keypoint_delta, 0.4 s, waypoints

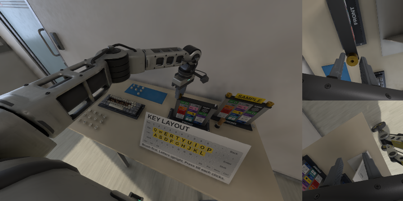R 443 294 40, 0 100 0, -64 0 -77, 44. L 153 362 406, 0 100 1, -77 0 -64, 32. Base. Head 19 45. Camera 555, 0 71 71, 100 0 0

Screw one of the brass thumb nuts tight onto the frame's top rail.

R500500500 L500500500543500480458500518
